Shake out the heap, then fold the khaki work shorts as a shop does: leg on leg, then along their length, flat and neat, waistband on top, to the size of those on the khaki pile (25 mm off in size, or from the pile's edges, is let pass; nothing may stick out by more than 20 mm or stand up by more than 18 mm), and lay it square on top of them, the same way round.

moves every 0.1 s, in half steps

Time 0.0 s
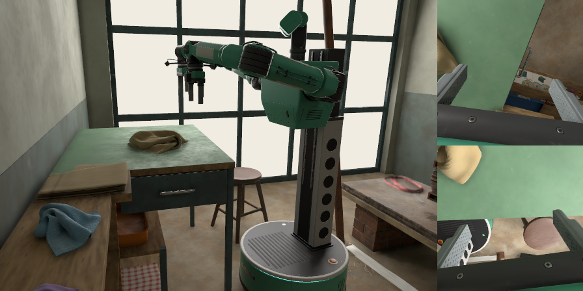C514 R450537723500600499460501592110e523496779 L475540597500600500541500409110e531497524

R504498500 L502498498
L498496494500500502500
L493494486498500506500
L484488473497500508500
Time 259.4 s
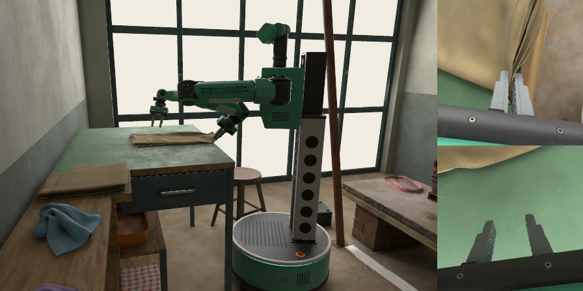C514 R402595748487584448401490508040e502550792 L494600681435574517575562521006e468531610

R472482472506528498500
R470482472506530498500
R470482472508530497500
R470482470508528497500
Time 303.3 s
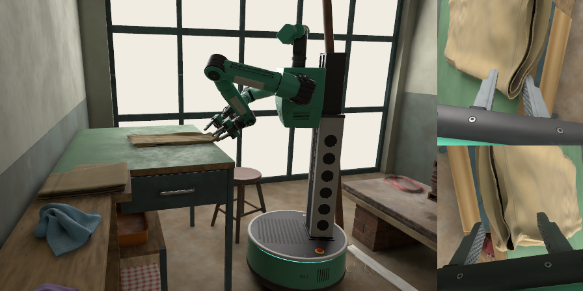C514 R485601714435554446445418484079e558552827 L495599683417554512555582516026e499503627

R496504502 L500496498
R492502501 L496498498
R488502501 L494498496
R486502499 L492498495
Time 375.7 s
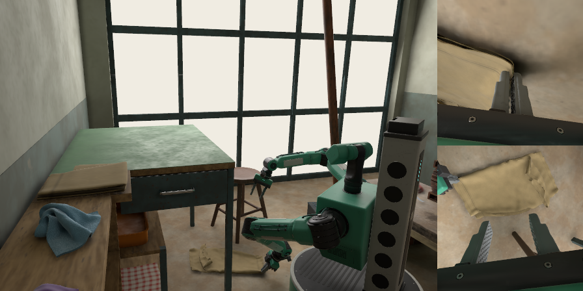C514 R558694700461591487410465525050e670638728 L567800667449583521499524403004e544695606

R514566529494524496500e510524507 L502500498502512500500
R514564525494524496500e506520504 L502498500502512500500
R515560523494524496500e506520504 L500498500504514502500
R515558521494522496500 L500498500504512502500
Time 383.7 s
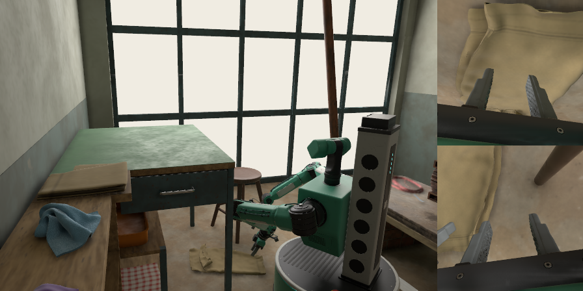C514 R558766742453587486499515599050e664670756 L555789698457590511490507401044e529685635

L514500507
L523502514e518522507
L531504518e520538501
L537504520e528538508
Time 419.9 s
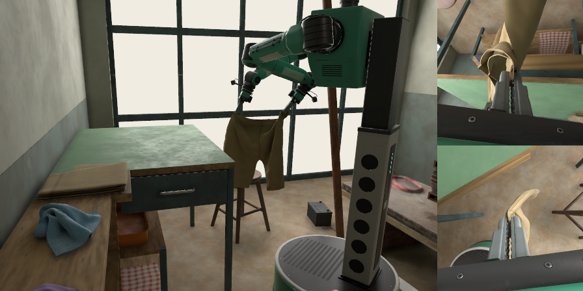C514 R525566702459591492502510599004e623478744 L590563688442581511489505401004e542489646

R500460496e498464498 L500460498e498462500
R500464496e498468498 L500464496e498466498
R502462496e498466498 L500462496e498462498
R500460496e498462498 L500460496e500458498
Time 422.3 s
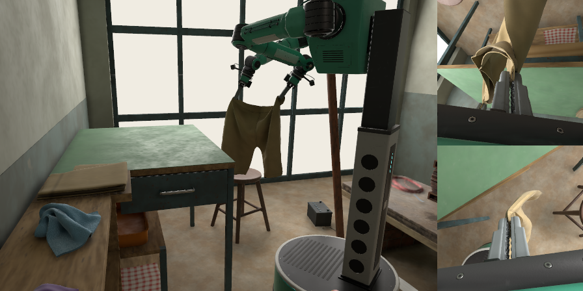C514 R523544703457590492507512599004e625460745 L581542678447583518482510402004e528467637

R490442503500504502500e502468500 L453444447502506496500e445422456
R492440503500504502500e502470500 L451442447502506496500e442426444
R492436503498504502500 L447440446502506496500
R490434505498504502500 L445438448502506498500
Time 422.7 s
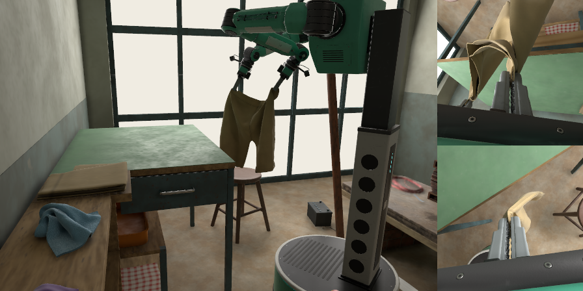C514 R521532704456589492509513599004e626453746 L570530668451584522477512403003e516452626

R490434503498504502500 L445438452502506498500
R492436503498504502500 L447438456502506496500
R492438503498504502500e502472498 L446440460502506496500
R494440504498504502500 L448442465502508498500
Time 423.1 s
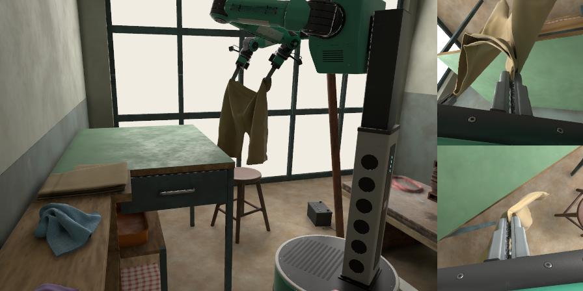C514 R519519705455589492512515598004e627448746 L558517659454585526473515405003e504442607

R494438504498504502500 L450442471502508498500
R496436506498504502500 L454440475502508498500
R496434504498504502500 L453436479502508498500e469478396
R496430504498504504500 L451432479504508498500e475486392
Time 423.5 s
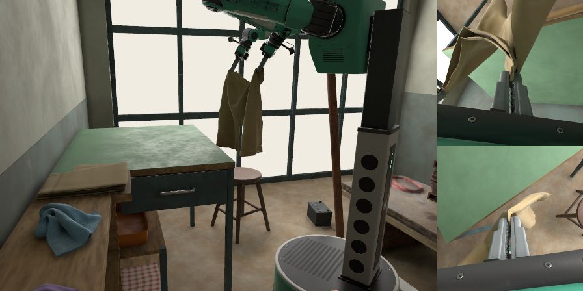C514 R518506707453588492514517598004e629442746 L548505653458586530468517407003e498435586

R494426506498504504500 L449428477504508498500
R496424506498504502500 L451426477504508498500
R496424506498504502500e502470494 L451426479502508498500
R496426504496504504500e502470494 L451428479502508500500
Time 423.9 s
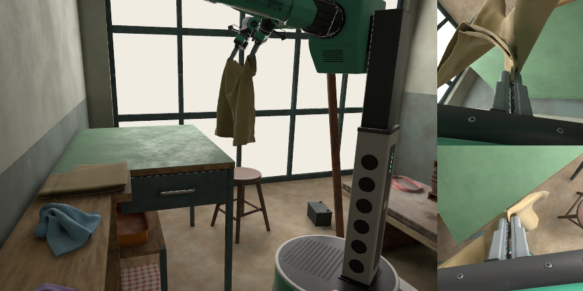C514 R516491708452587491517519597004e631436745 L537490649461586535463520409003e495430563

R496428506496504504500 L451430479504508500500
R498430506498504502500 L451434481504508498500
R498436504498504502500 L451438481502510498500
R498442504498504504500 L453444481502510498500
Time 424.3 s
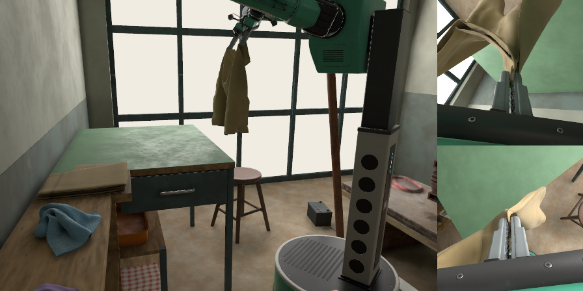C514 R515476709450586491519521596004e631431744 L526476645465585539457522413003e497430545

R498450506496504504500 L455452481504508498500
R500458504e498486494 L455458481504508498500
R500464504498502502500 L453466483502508500500
R500466502498504504500 L449470485502506502500e511508459
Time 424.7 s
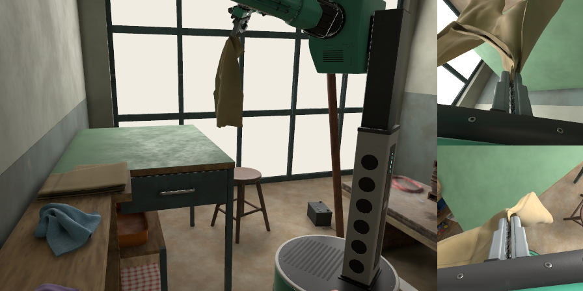C514 R514467710448585490521524595004e632427743 L515468641469585543452525416003e499433532

R500470504 L445472486504504502500
R500472504500502504500 L441472488504504500500
R500472504500502504500 L437474490502504500500
R500474504498504502500 L436476492502506502500
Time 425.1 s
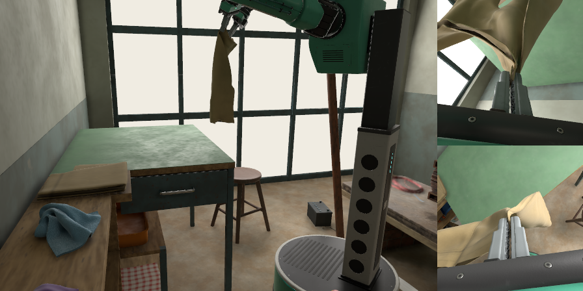C514 R513462711446584490522525594004e632426743 L502462638470584546449526418003e501435524

R500476504498504502500 L438478494504506502500
R502478502 L440478494504504500500
R502478502498502504500 L444480494502504500500
R502480502498504504500 L450482497502506502500
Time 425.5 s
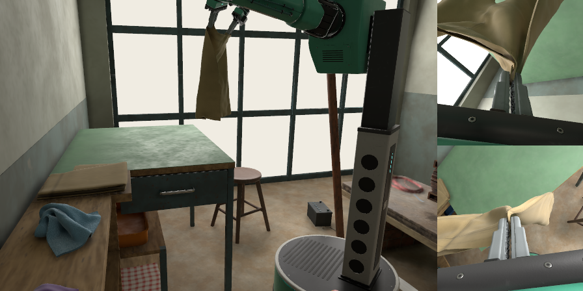C514 R513457711445583490523527593004e633425743 L488459637472583548446528421003e502438521

R502484504 L458484499504506502500
R502486502498502502500 L466486500504504502500
R504490500498502502500 L478490499504504500500
R504494500500504504500 L488492499502506500500
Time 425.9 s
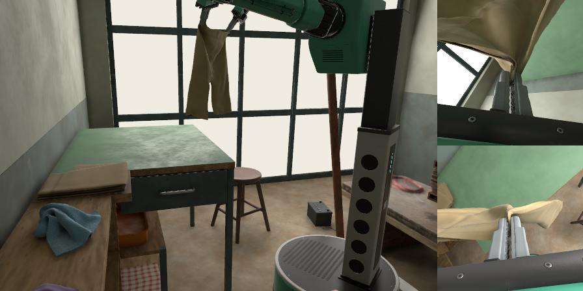C514 R512455712444582490525529592004e633424743 L480456637474582551443530424003e502439520

R504496502500502502500
R506496502
hold
L504496500
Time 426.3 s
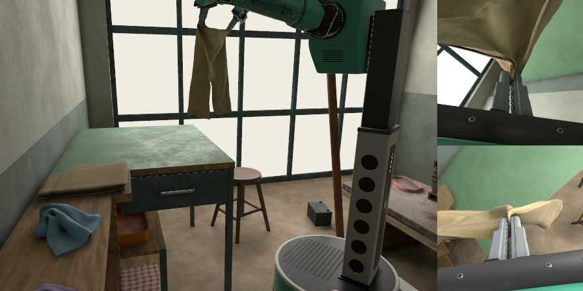C514 R512455712443582490526529592004e633424743 L479456637475581552441530425003e502439520

hold
hold
L506496498
L508496499
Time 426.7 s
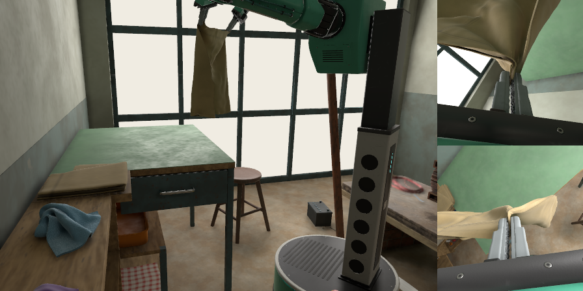C514 R512455712443582490526529592004e633424743 L479456637475581552441530425003e502439520

hold
hold
hold
hold
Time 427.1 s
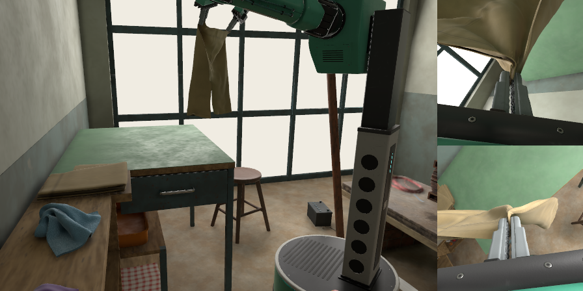C514 R512455712443582490526529592004e633424743 L480456637474581552441530425003e502439520

hold
hold
hold
hold
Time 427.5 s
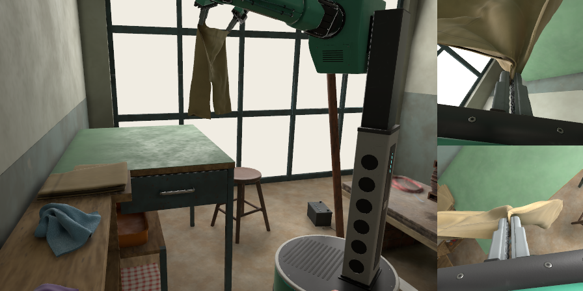C514 R512455712443582490526529592004e633424743 L480456637474581552441530425003e502439520

hold
B503498505
B508494514
B516489525
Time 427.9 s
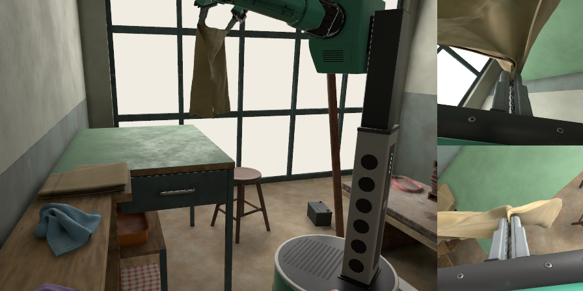C514 R510454710443582489524529593004e630424744 L479456635473581552443530424003e503439519

B523485536
B529481546
B535477554
B540474562
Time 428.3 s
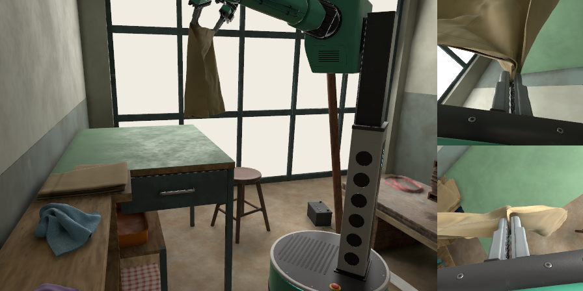C514 R492455706445582482512529595004e607425754 L470456628467582548453530417003e509439515

B545473569
B548471575
B551469578
B552468580
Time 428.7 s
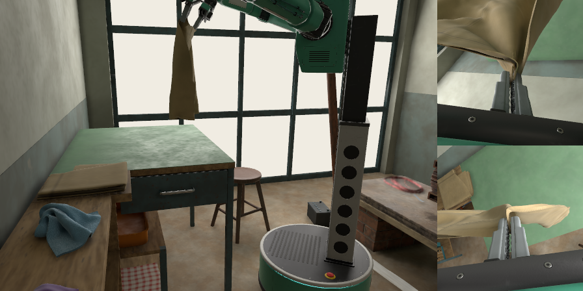C514 R464455693450582471491529595004e565424764 L460456611458581540472530409003e522439510

B552469581
B552469581
B550469578
B548471574
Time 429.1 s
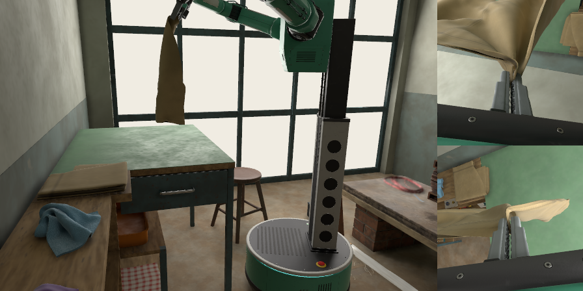C514 R437455672459582460469529591004e519424765 L452456591450581529494530405003e537439507

B544473568
B539475561
B534478554
B528482545
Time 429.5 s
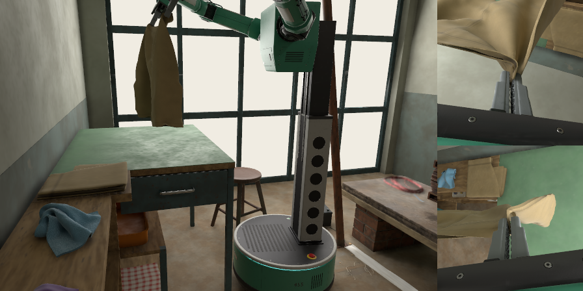C514 R419455651467582453453529583004e483424758 L449456575445582519512530405003e548439507

B522486535
B515490524
B508494513
hold
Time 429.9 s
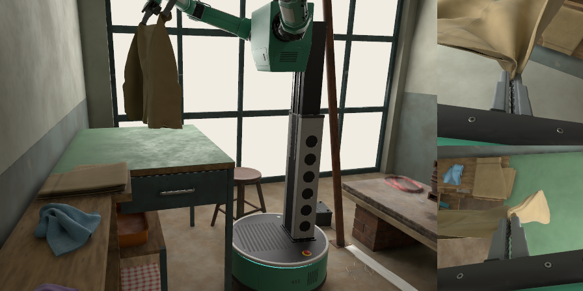C514 R414455641471582450447529579004e469424753 L449456567444581515519530406003e553439508

hold
hold
hold
hold
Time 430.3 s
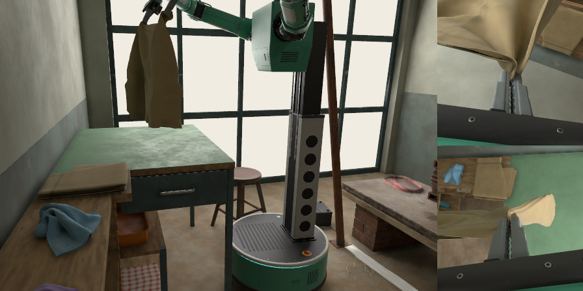C514 R415454641471582450447529579004e469424753 L450456567444581515519530406003e553439508

hold
hold
hold
hold
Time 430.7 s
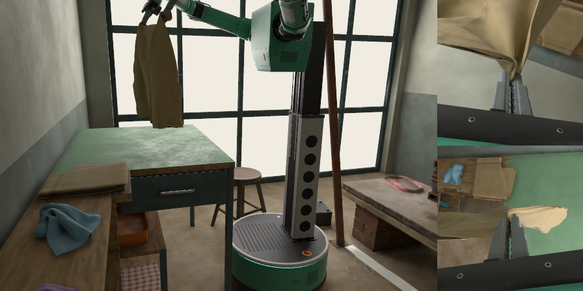C514 R414455641471582450447529579004e469424753 L450456567444581515519530406003e553439508

hold
hold
hold
hold
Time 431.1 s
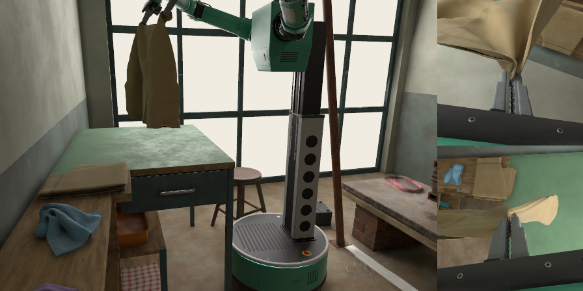C514 R414455641471582450447529579004e469424753 L450456567444581515519530406003e553439508

hold
hold
hold
R499498512500502502500 L497496510500502502500
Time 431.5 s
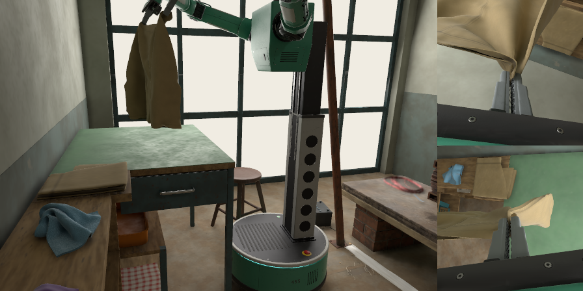C514 R414455641471582450447529579004e469424753 L450456567444581515519530406003e553439508

R495498522498502502500 L491498517
R488498535498504502500 L482498531500502502500
R483498551498504502500 L475496542500504504500
R478498565498504504500 L467496552498504504500
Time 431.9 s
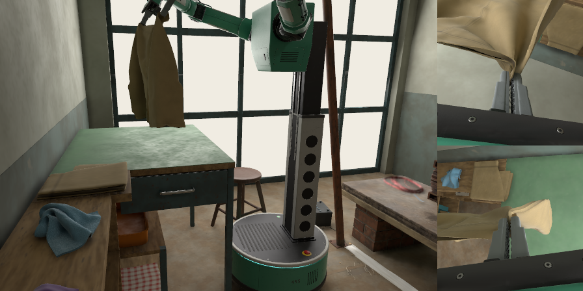C514 R411455647468581450448529580004e470426758 L446456573443580516516530406003e548438510

R473498574e511514543 L460498559498504504500
R471496580498502502500e513516545 L455498567
R468496586498504502500e515514545 L451496569500502504500
R466498592498504502500 L449496573500504504500
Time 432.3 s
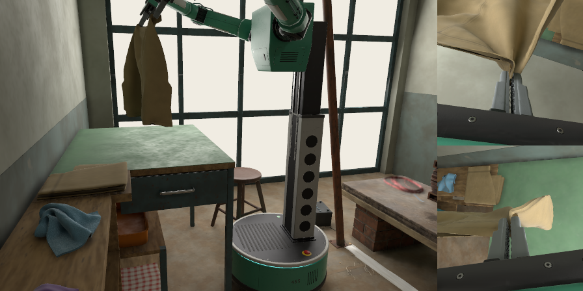C514 R405455663466579450450530581004e473429768 L436456586442579517514530406004e535435516

R464496594498504504500 L447498575500504504500
R466498592 L449498573e431486550
R466498590500504502500 L451498571500502504500e437486550
R468496584500504504500 L454496565500504504500e441490550
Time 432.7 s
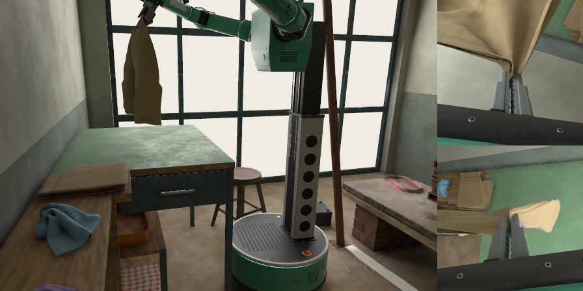C514 R397455682464578449451531582004e477433778 L424456602440578519510531405004e521432526

R471496576498504504500 L458498557500504504500e447492549
R476496567 L465496546
R480496555500504502490 L472496536498502504500
R485496539500506504500 L480496523498504504500
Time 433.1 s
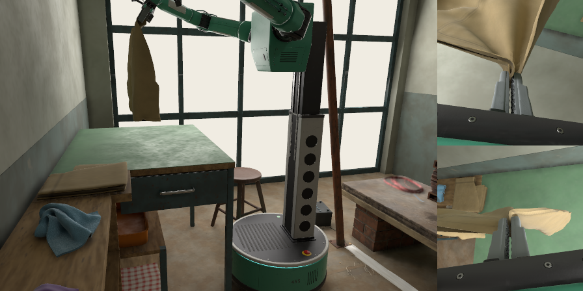C514 R391455695462577448452531582004e480436784 L415456614439577521507531405004e512431535

R490490525 L491490511
R497452514e499478490 L498452500
R502430506502502502500e495466482 L504432494498500502500
R504504502e496500496 L507506490
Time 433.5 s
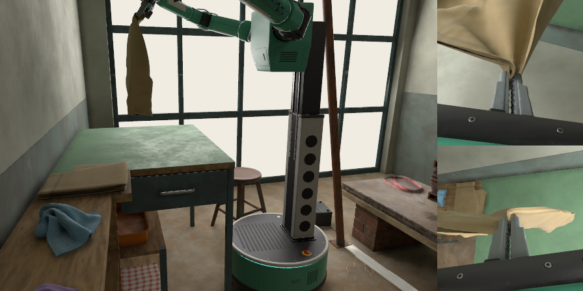C514 R389448699460576448453532583003e481433784 L413449617438576522505532405004e510427538

R504586502e499536512 L507588490
R498528502e498510500 L501528490
R496426504 L499426490
R504466502 L509470491
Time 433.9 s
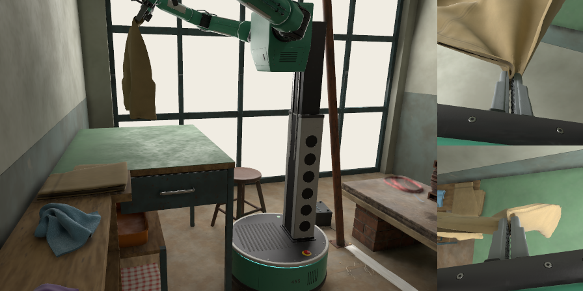C514 R388450699460576448453532583003e481434784 L412451616438576522505532405004e510429538

R512574503 L515574491
R504566502 L507566490
R496488502e497490492 L499490490
R500460504 L503462490
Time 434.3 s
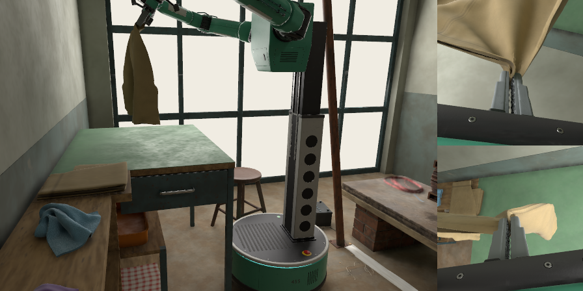C514 R389457699460576449453532583003e482437786 L413458616438575522505531405004e510432537

hold
hold
hold
hold
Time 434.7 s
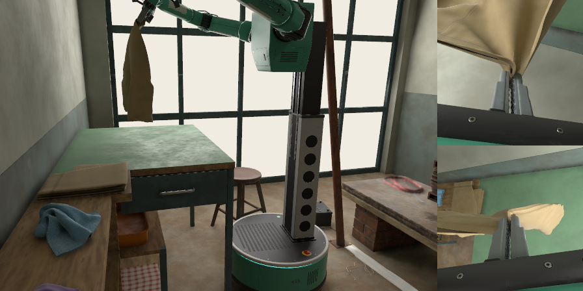C514 R390455699460576449453531583003e482436786 L414456617438575522504532405004e510431537

hold
hold
hold
L507496490
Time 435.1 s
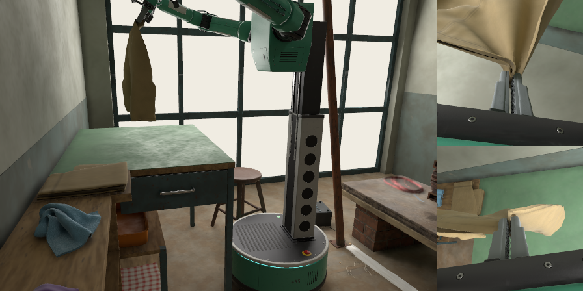C514 R389455699460576449453531583003e482436786 L413456617438575522504532405004e510431537

hold
R502496502
hold
hold
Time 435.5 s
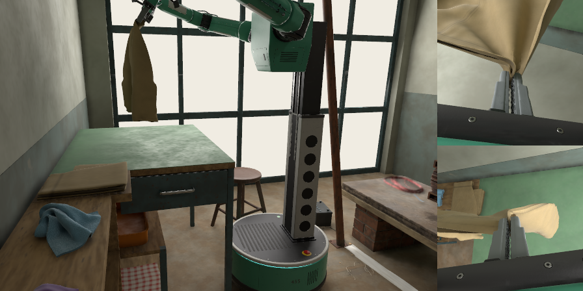C514 R389455699460576449453531583003e482436786 L413456617438575522504532405004e510431537

hold
hold
hold
hold
